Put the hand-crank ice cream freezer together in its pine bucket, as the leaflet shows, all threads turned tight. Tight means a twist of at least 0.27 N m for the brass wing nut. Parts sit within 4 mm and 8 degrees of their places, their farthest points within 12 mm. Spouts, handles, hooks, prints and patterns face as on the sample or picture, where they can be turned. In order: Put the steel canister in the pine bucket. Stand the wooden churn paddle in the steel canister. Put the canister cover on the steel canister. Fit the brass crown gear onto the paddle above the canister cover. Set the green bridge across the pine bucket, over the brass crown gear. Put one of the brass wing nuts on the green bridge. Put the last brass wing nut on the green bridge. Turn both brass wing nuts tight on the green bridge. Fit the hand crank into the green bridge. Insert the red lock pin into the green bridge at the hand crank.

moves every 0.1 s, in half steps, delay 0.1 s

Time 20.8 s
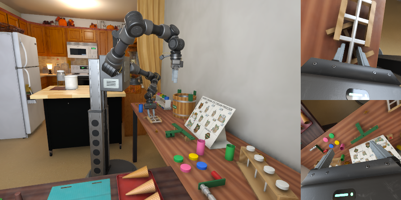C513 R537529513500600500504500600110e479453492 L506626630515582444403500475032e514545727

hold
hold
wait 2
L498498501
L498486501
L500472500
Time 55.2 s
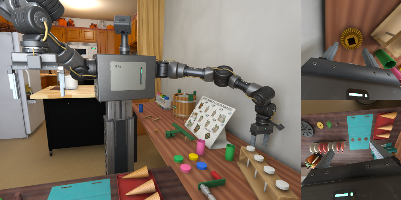C513 R417529380500600500591500542110e372453424 L653611468500600500404500472075e608518507

hold
L499524498
L498548497500502500500
L498560497
L501556497
L500546500
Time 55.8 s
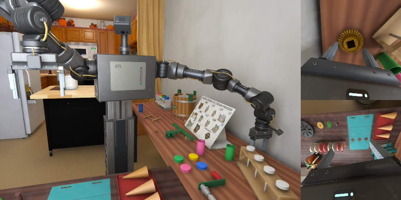C513 R417529381500600500591500542110e372453424 L652619468500600500404500473075e606524504

L501532502
L500516500
hold
hold
L500502500500500500460
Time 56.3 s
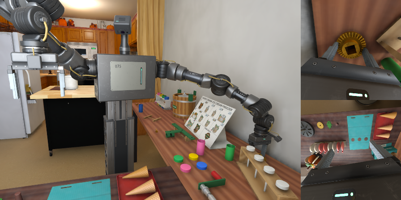C513 R417529381500600500591500542110e372453424 L652626467500600500404500473075e604531501

L500502500500500500460
L500502500500500500460
L500502500500500500460
L500502500500500500460
L500502500500500500490
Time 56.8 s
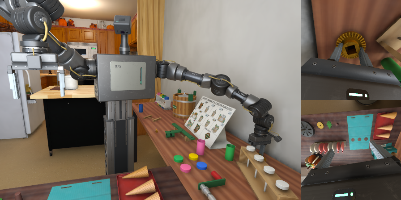C513 R417529381500600500591500542110e372453424 L652626467500600500404500473049e603531501

L500498500500500500490
L500488500500500500490
L500472500
L501462502
L498462501
L499472498
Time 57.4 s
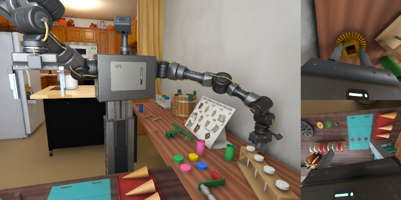C513 R417529380500600500591500542110e372453424 L652622468500600500404500473049e605527503

L500486500
hold
hold
hold
hold
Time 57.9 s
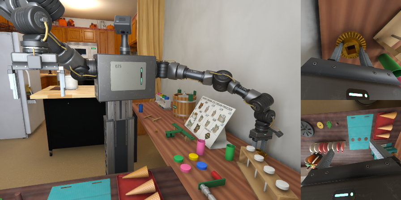C513 R417529380500600500591500542110e372453424 L653620467500600500404500473049e606525503

L490472499
L482446497500498500500
L476420496
L470408498500498500500
L465400497500498500500
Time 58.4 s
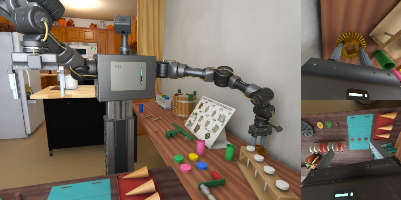C513 R417529380500600500591500542110e372453424 L650611467500600500404500472049e609517509

L459398495
L456400495500498500500
L453400494501496502500e501436523
L452404493501496502500e494428516
L450404492e490426514
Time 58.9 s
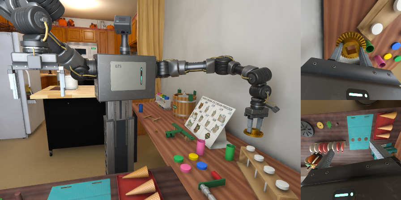C513 R417529380500600500591500542110e372453424 L640585466500600500405500470049e612500518

L448404493500496500500e487428513
L448404493e482426509
L451406494500496500500e478428507
L453414494e476434503
L461426494e477442501
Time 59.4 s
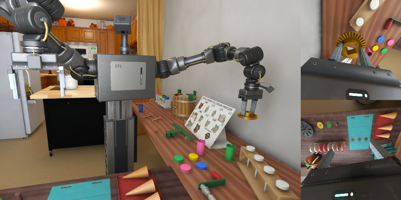C513 R417529380500600500591500542110e372453424 L627561464501600500406500467049e608482521

L469444496501498502500e481456500
L483468499
hold
L500498500500500500500
hold
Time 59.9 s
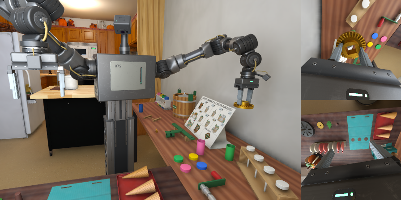C513 R417529380500600500591500542110e372453424 L620550463500600500406500466049e605473522

B500500501
B500500511
B500500528
R503500501 L502496503 B500500546
L506500506 B500500557
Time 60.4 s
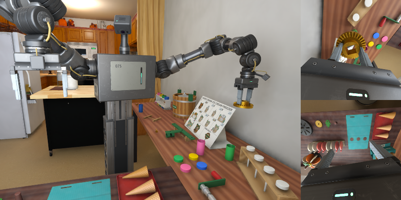C513 R424530378500600500589500546110e380453418 L623550471500600500408500461049e605473532

R508496505 L505500508 B500500560
B500500553
B500500538
L492492495 B500500519
R490502495 L493492493 B494500504
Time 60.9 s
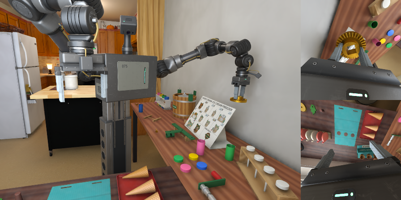C513 R453529376499600500579501561110e399453408 L633551503500600500416500445049e604473556

L495494492 B482500498
R494500502 B466500498
R491494513 B453500499
B445500500
B441500500
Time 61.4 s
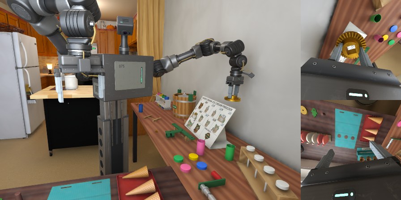C513 R447530384499600501579500561110e392453418 L626551511500600501416500445049e596473566

B443500500
B450500500
L505502490 B461500500
B474500500
B489500501
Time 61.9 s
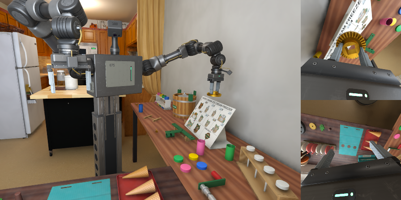C513 R428529408500600500579500561110e375453439 L607550535500600500416500445049e579473588

B499500508
B501500519
R506504494 B500500532
L502498506 B500500544
L499494513 B500500555
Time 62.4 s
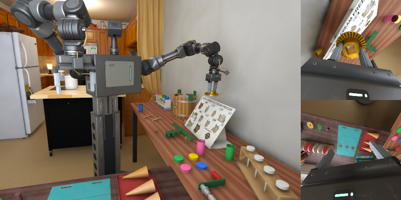C513 R435530408500600500576500565110e380453439 L608550544500600501419500441049e576473597

R500494507 B500500564
B500500571
R502502499 L499498498 B500500574
B500500577
B500500579
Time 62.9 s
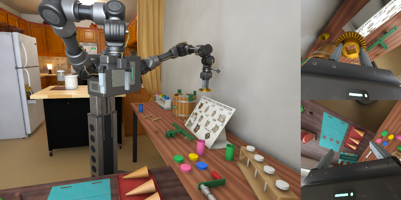C513 R472529415500600500558500581110e412453431 L608550588500600500435500424049e565473631

L498494504 B500500578
B500500574
B500500568
L498496497 B500500559
B500500551
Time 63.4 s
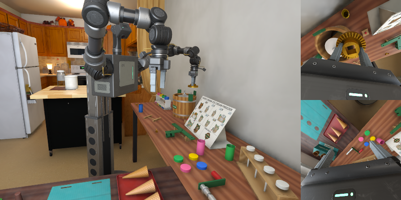C513 R515529435500600500532500595110e456453433 L594550641500600500461500408049e538473671

B500500541
R496500498 L498496497 B500500527
L500496496 B500500515
R496500493 L500494493
L500494493
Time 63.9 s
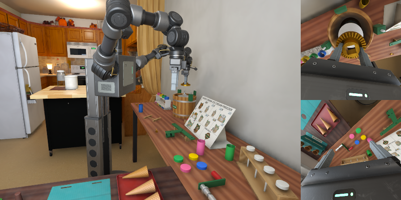C513 R529529446500600500521500598110e468453435 L585550658500600500471500404049e528473680

hold
hold
hold
hold
hold
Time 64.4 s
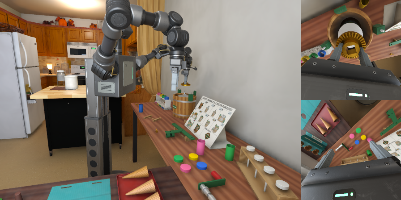C513 R529529445500600500521500598110e467453435 L585550658500600500471500404049e528473680

hold
L497512499
L496530500
L497536502500498500500
L498528504
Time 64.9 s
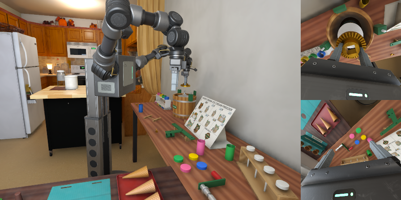C513 R529529445500600500521500598110e467453435 L585553657500600500471500404049e529475681

L498516501
L497504499
L498498497
hold
hold
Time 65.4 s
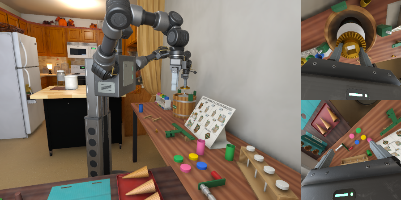C513 R529529445500600500521500598110e467453435 L584558658500600500472500404049e529477682

hold
hold
hold
L497512499
L498530501
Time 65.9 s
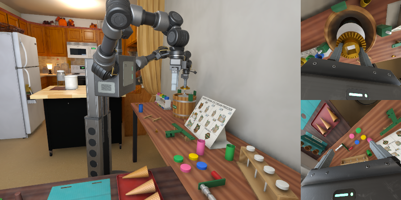C513 R529529445500600500521500598110e467453435 L585559658500600500472500404049e529477682

L498542501500498500500
L500540500
L498536501
L498528501
L497524499
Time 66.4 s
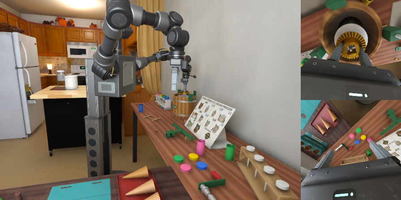C513 R529529445500600500521500598110e467453435 L584570658500600500473500404049e531483683

L499524498
L499526498
L500524500
L500514500
hold
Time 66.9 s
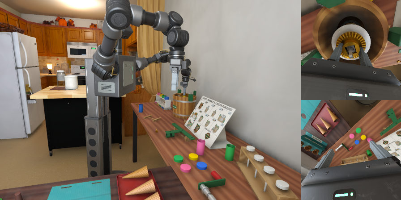C513 R529529445500600500521500598110e467453435 L584577658500600500473500404049e532487684

hold
hold
L497502499500500500526
hold
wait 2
L500502500
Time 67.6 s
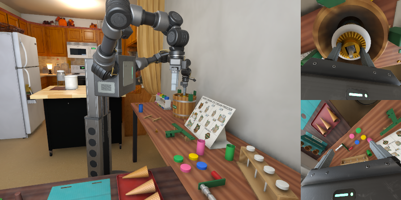C513 R529529445500600500521500598110e467453435 L584577658500600500473500404064e532487684

hold
L500498500
L500476500
L499448498500500500481e491468497
L498424489e487454491
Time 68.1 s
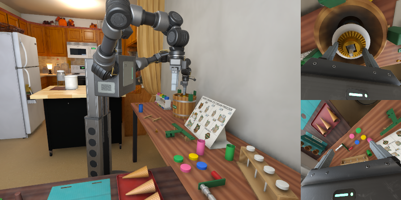C513 R529529445500600500521500598110e467453435 L584572658500600500473500404075e531484684

L492422477502496499500
L484452441502492499500
L476490411500488500500
L472514397498484501500
L472522397498484501500
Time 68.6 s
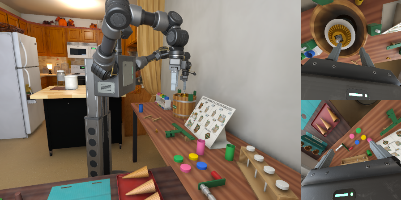C513 R529529445500600500521500598110e467453435 L580562644501600500479501402056e531479680

L472530397500486500500e532504451
L473536399500486500500e535506444
L471540400498486501500
L471542400498486501500
L473544403500486500500
